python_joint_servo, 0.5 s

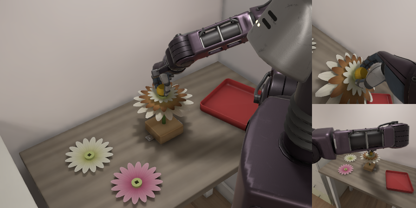R joints 0 94 -21 114 46 -59 83, 412 -455 174, 0 0 -100, 75 -66 0, 31, tips 13 17 105, 20 60 105, 6 60 105, -8 33 55, -18 33 50. Torso joints 724. Base. Camera 101 328 819, 30 -71 -64, -93 -36 -4
arm.servo_j([-0.003, 1.643, -0.360, 1.986, 0.796, -1.026, 1.456])
arm.gripper.move(0.031)
arm.move_thumb(0.013, 0.017, 0.105)
arm.move_index(0.020, 0.060, 0.105)
arm.move_middle(0.006, 0.060, 0.105)
arm.move_ring(-0.008, 0.033, 0.055)
arm.move_little(-0.018, 0.033, 0.050)
torso.move(0.724)
base.move(0.000, 0.000, 0.000)

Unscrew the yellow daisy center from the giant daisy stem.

arm.servo_j([-0.367, 2.060, -0.474, 1.822, 1.259, -0.040, 0.749])
arm.gripper.move(0.014)
arm.move_thumb(0.013, 0.032, 0.102)
arm.move_index(0.019, 0.052, 0.105)
arm.move_middle(0.005, 0.053, 0.104)
arm.move_ring(-0.008, 0.033, 0.053)
arm.move_little(-0.018, 0.033, 0.048)
